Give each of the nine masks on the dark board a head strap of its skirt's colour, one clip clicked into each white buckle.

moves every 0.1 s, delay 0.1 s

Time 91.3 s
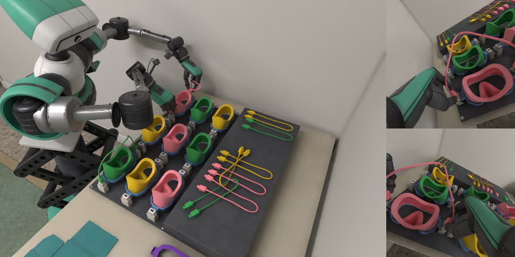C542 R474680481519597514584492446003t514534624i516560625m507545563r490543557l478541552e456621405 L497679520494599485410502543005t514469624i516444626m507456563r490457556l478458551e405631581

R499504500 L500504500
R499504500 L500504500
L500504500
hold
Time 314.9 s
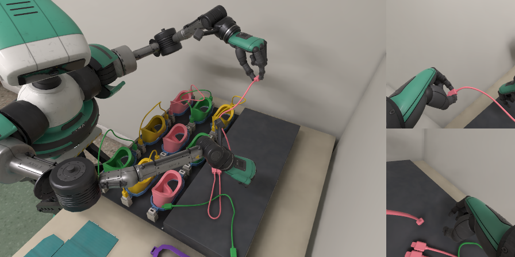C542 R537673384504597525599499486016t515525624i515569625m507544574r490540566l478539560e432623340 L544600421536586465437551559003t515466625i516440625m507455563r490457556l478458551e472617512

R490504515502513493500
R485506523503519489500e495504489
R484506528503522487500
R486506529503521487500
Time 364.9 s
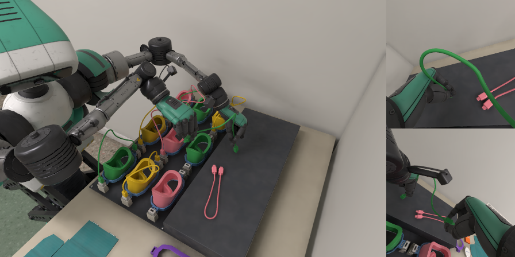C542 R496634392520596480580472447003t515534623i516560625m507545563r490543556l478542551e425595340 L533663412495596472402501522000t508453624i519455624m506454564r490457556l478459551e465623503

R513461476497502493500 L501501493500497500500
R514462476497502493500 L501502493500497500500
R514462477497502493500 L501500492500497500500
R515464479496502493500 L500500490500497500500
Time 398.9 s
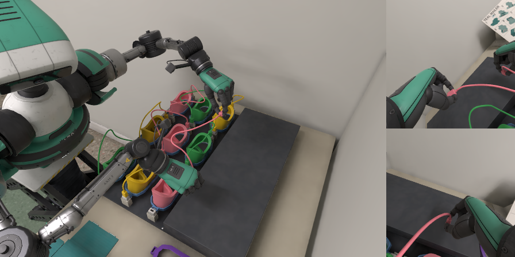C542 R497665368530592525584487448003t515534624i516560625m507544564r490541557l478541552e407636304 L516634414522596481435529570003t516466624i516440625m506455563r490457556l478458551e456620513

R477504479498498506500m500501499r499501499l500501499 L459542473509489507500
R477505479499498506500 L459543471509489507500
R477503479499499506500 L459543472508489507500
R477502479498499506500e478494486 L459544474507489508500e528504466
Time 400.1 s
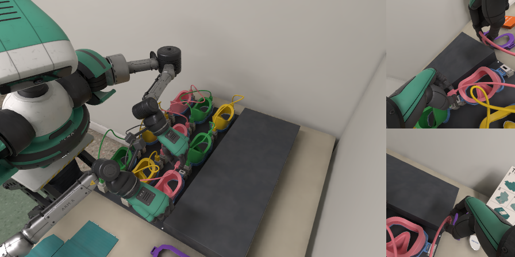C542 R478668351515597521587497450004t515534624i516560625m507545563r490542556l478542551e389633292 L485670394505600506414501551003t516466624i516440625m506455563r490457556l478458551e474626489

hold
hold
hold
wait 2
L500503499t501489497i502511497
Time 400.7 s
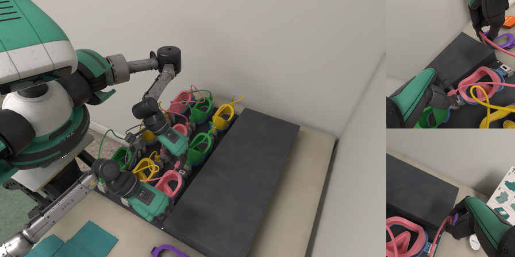C542 R478668351515597521587497450004t515534624i516560625m507545563r490542556l478542551e389633292 L485670394505600506414501551003t516466624i516440625m506455563r490457556l478458551e474626489

L500506499500499500500t501491497i502509497
L500510498t500492498i501508498
L500511499t501493498i501507498r500500501
L500511500t500494498m500500501l501501501
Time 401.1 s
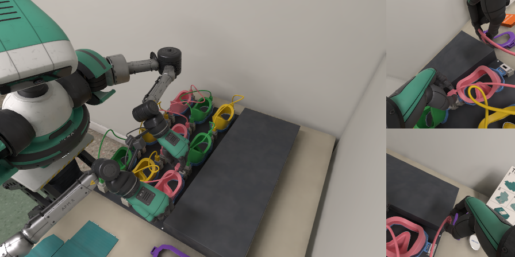C542 R478668351515597521587497450004t515534624i516560625m507545563r490542556l478542551e389633292 L485673394504600506413501550004t515466624i516439626m506455563r490457556l478458551e475627488

L500510501i501506498m500500502r500501502
L499511499t501495499m500500503l501501502
Rt503512497r500501500 L498510498t502495499i500505499r500501502
L498507497m500500502
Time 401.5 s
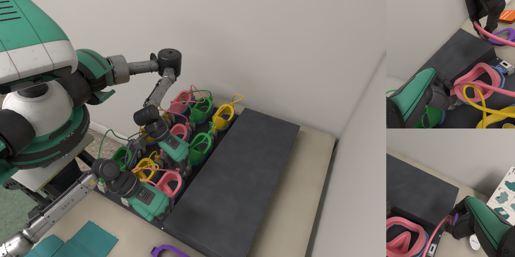C542 R478668351515597521587497450004t515534624i516560625m507545563r490542556l478542551e389633292 L485677394504600506413501550004t514467624i516439626m506455565r490458558l479459553e474629488

L497504496l500500501
Lt502495499m500501502r500500501
hold
Lt503495499
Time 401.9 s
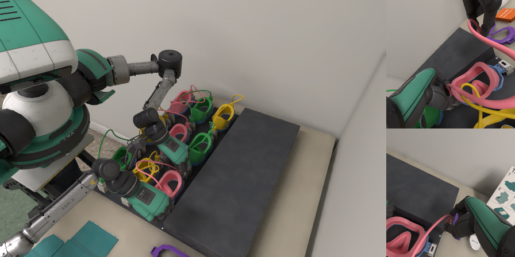C542 R478668351515597521587497450004t516534624i516560625m507545563r490543556l478542551e389633292 L485678393505600506413501550004t514466624i515439626m506456567r490458559l478459554e475630488

Lr500500501l501501501
hold
Lt504492498i501508498
L499500499t504488496i502512496m500499499r500500499l500499499
L500499500t504487496i502513496m500499498r500499497l500499498
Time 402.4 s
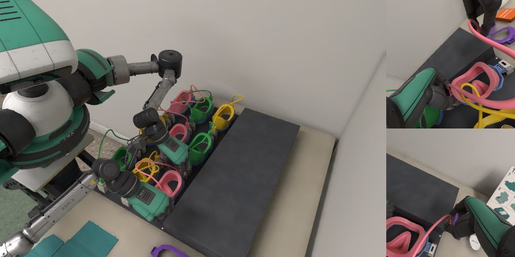C542 R478668351515597521587497450004t516534624i516560625m507545563r490543556l478542551e389633292 L485678393505600506413501550003t514466624i515439626m506456567r490458560l479460554e475630488

L501497504t504486496i502514496m500500497
R498501501500499500500 L504495508497501501500m500500497r499499497l500499498
R493504504501499500500 L508493514490501504500l500499498
R487508508501498500500 L510493518484501508500
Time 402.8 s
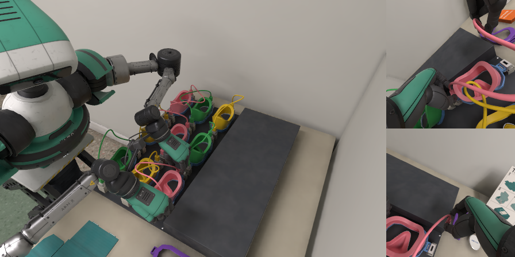C542 R477668351515596522587498451004t516534624i516560625m507545563r490543556l478542551e388634292 L486677396502600501414502551003t516466624i515440626m507456564r490457557l478458552e472629494

R482511511501498500500 L510494519480500509500
R480513512501497500500 L508495516481500508500
R479515512502497500500 L505497509488500505500t500486496i503516495m500499499
R480514511502497500500
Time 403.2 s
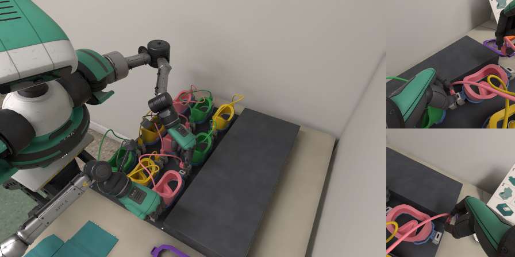C542 R470673356514596524589498454004t516534624i516560625m507545563r490543556l478542551e385636291 L489675401492597478414505550003t516466624i515440626m507456564r490457556l478458551e460628509

R484511509502498500500
R490507506501498500500 L500500500500500500500
R495503503 L500499501
hold
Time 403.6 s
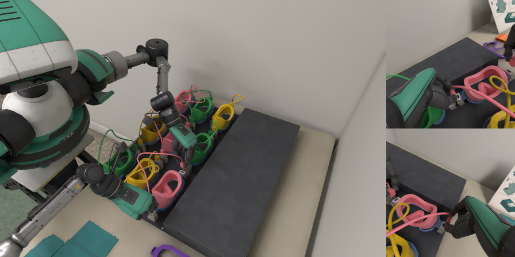C542 R465677359514596526590499456004t516534624i516560625m507545563r490543556l478542551e382638290 L489675401492597477414505550003t515466625i516441626m507455563r490457556l478458551e460628510

hold
L500500500
hold
R501501501501499499500 L500501499500499500500
R502502502501498499500 L499502497499498501500
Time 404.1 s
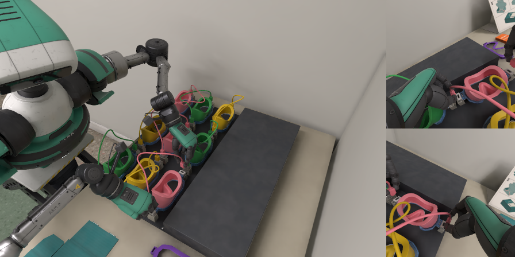C542 R465677359514595526590499457004t516534624i516560625m507545563r490543556l478542551e382638290 L489675401492597477414505550003t515466625i516441626m507455563r490457556l478458551e460628510

R502505503502497499500 L498504496499497501500
R502506503502497499500 L498505495499497501500
R501507503 L498506496500498500500
R501506501e500499500 L499506498
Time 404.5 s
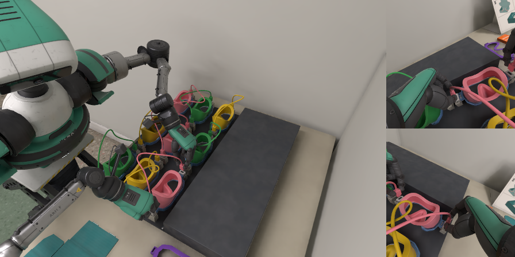C542 R466679360514595529592499460004t516534624i516560625m507545563r490543556l478542551e381640290 L489677399492597476412504547003t515466625i516441626m507455563r490457556l478458551e461629508

R500505501 L499506500500499500500
R500504500 L500506501
R499505500 L500505500
R500504500 L500504500
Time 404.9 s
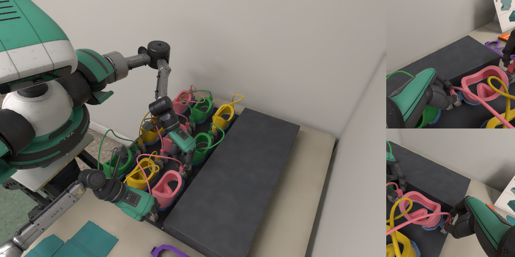C542 R466681360514595529592498460004t516534624i516560625m507545563r490543556l478542551e381639290 L489678399492597476412505546003t515466625i516441626m507455563r490457556l478458551e461629508

L500504500
hold
hold
R500502500
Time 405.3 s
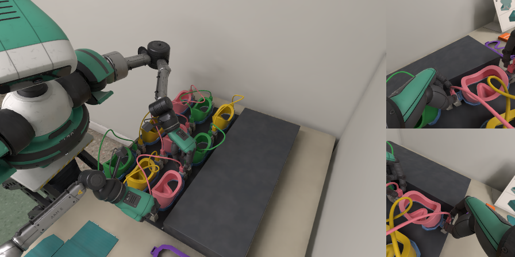C542 R466681360514595529592498460004t517534624i516560625m507545563r490543556l478542551e381640290 L489679399492597476412505546003t515466625i516441626m507455563r490457556l478458551e461629508

Rt501516494i503484494 L500503501t502481493i503520492
R500503500499499501500t502523491i504478490 L500504501t502474490i504526488
R500504499497499501500i503477490 L500505502500499500500
R500505499496499502500i501476490 L501506502i503526488
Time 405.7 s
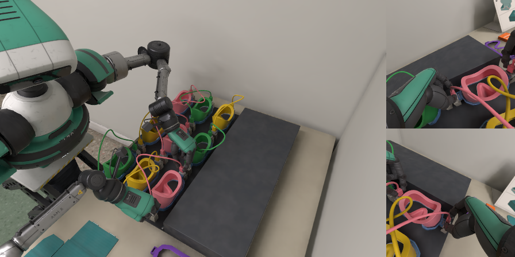C542 R466682360514595527592498461003t517534624i523559625m507545563r490543556l478542551e381640290 L489679399493597475411505546003t515466624i516441626m507455563r490457556l478458551e461629508

R500505500496499502500t501523491 L501507503501498499500
R501506500496499502500 L501508503
R501507499496499502500 L501508502
L501508501
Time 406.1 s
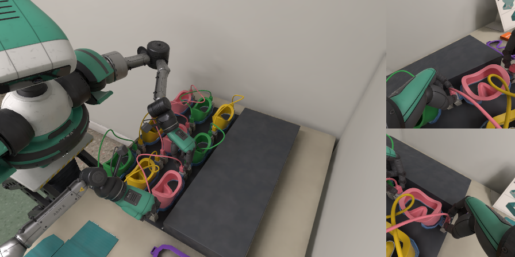C542 R466682360512597523592497462003t517534624i522559626m507545563r490543556l478542551e383639291 L489679400495597475411506545003t515466625i516441626m507455563r490457556l478458551e461630508

Rt503523491i499477489
L501507501501499501500
hold
Ri504479491
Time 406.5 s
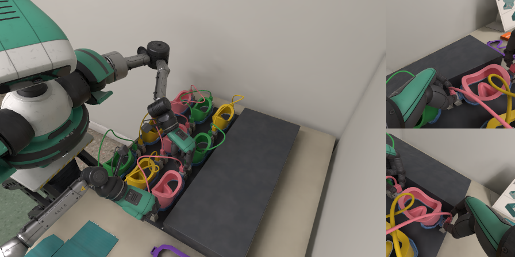C542 R466682360512597522593497462003t518534624i516559625m507545563r490543556l478542551e384639291 L489679400495597476411506544003t515466625i516441626m507455563r490457556l478458551e461630508

Rt503527489i505476489 Lt503471488i505529487
R500504499500498501500t504534483i507468483 L501508501t504463482i507536480
R500502499500495501500t503535482i507467482 Lt505462481i508537479
R500502498500495501500 L501511501
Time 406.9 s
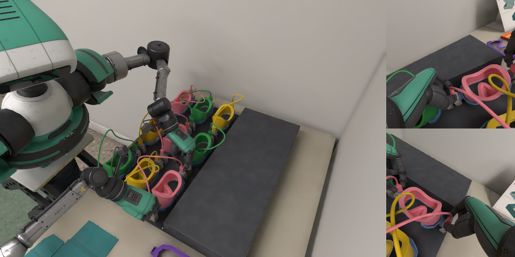C542 R466682360511597522594497465002t518535624i516559625m507545563r490543556l478542551e383639291 L489679400495597475411506544002t515465624i516441626m507455563r490457556l478458551e461630508

Ri507466482 L500515501
L500518502
R501503500 L500521503
R501508500t502534483i507465481 L500521503
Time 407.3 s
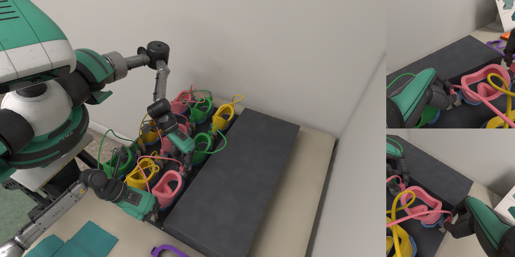C542 R466682360511597523594497467002t518536624i516560625m507545563r490543556l478542551e382639291 L489681400495597475411507545002t516465624i516441626m507455563r490457556l478458551e461630508

R500514499
R499518499 L501511501
R499519499 L501507501
R500517499 L502506500
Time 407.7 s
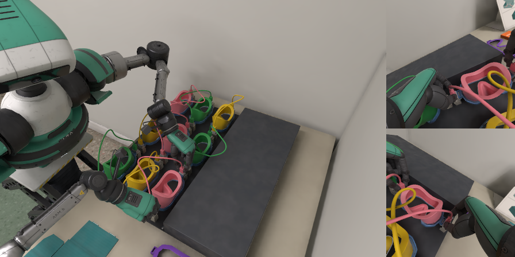C542 R466684360512597523594496467002t519536624i516560625m507545563r490543556l478542551e382640291 L489681400495597475411507544002t516465624i516441626m507455563r489457556l478458551e461630508

hold
R500508499
R501502499
R501501499
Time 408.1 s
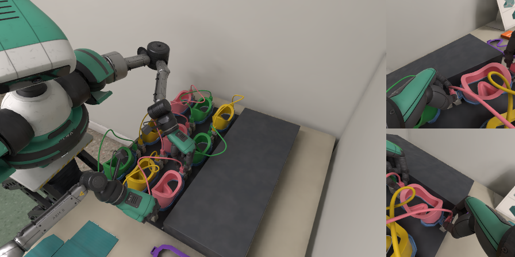C542 R466684360511597523594497467002t520536624i516559625m507545563r490543556l478542551e382640291 L489681400495597476411506545002t516465624i516441626m507455563r489457556l478458551e461631508

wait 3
R501502500t500530486i506470485 L501506501
R501501500t500513495i502487495 L501505501t503471487i506530485m500501502r500500501l501501501
R501500500t500499500i500501500 L501503501t501492496i502508495m500501505r501503503l501502503
R500499499 L500501500t500512500i500488499m500500507r501503507l501503506
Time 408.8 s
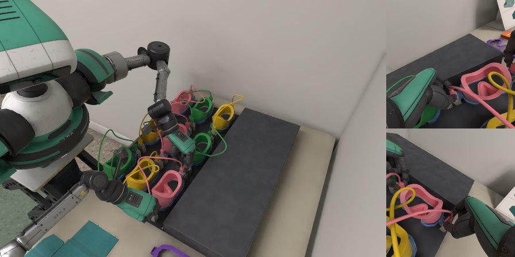C542 R466684360510597523594498467003t519535624i516560625m507545563r490543556l478542551e382640291 L489681400494597476411506544002t516465624i516441626m507455564r490457557l478459552e461630508

R500496499t500499500i500502500 L500500500t499516500i499483500m500501509r500502508l501502507
R499490499t500499500i500502500 L500497500t499518500i499482500r500500507l500501506e501495500
R498480498t500496500i500504500m500500501e501488498 L500491501t499510500i499491500r499499505l500500504
R498470496t498489500i500510500m500501503r500500503l500499501e500483496 L501484502t500503500i500498500m500500502l500500503
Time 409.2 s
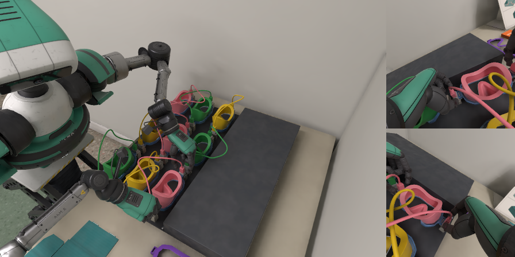C542 R466681360510597523594498467007t519532624i516563625m507545563r490543556l478542551e382638290 L489680400494597476410505544026t515481624i515424625m507457573r490460565l479461559e461629508

R498458495t497486500i500512500m500498506r500500504l501498505e499479496 L502472504i500501500r500500501l500500501
R497450495t497490500m500498508r500496505l500498504e499478497 L503462505t500499500l500500499
R496442494t497495500m500498507r500498506l501499506 L504450505i500501500r500500499
R496441494500499500500m500500505r500500503 L504444505
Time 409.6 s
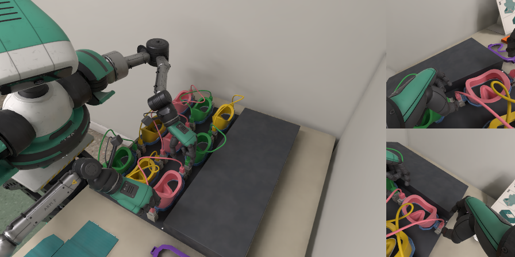C542 R465664358510597523594498467024t517520624i516575625m507543570r490541561l478540555e382629289 L490668401494597476410506544027t515482624i515424625m507457574r490460567l479461560e460625509

R497447495r500501503l501500504 L504440505
R498458496i499500500m500500502r500500502 L504443505
R499474497500500500500r500499502 L503456504500501500500
R499488499 L502470503
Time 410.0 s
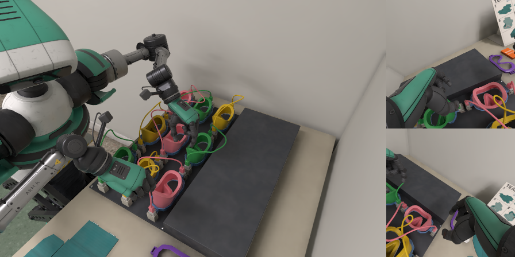C542 R464644356510597523595498467026t515519624i515575625m507543574r490541565l479539559e383623289 L491645404494597476410506544026t515482624i515425625m507457574r490460566l478461560e461620509

R500497500 L501485501
hold
hold
hold
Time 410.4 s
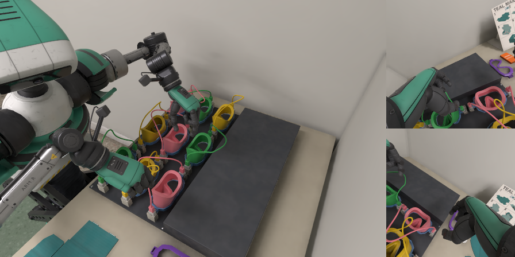C542 R464642356510597523595498467026t515519624i515576625m507543574r490540566l479539559e383623289 L491640404494597476411506545026t515482624i515425625m507457574r490460566l478461560e461620508

hold
hold
R500501500
L500501501
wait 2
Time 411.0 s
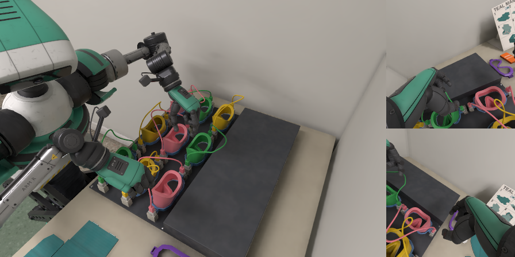C542 R464643356510597523595498467026t515519624i515576625m507543574r490540566l479539559e383623289 L491640404494597476411506545026t515482624i515425625m507457574r490460566l478461560e461620508

hold
hold
hold
hold
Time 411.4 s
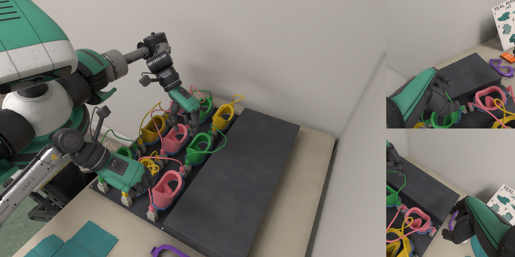C542 R464643356510597523595498467026t515519624i515576625m507543574r490540566l479539559e383623289 L491640404494597476411506545026t515482624i515425625m507457574r490460566l478461560e461620508

hold
hold
hold
hold
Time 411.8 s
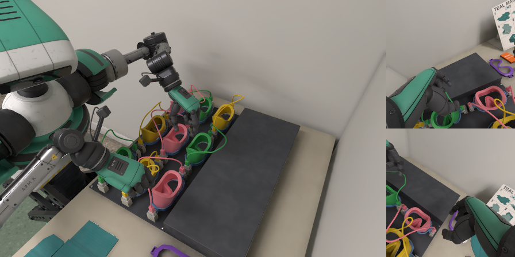C542 R464643356510597523595498467026t515519624i515576625m507543574r490540566l479539559e383623289 L491640404494597476411506545026t515482624i515425625m507457574r490460566l478461560e461620508

done
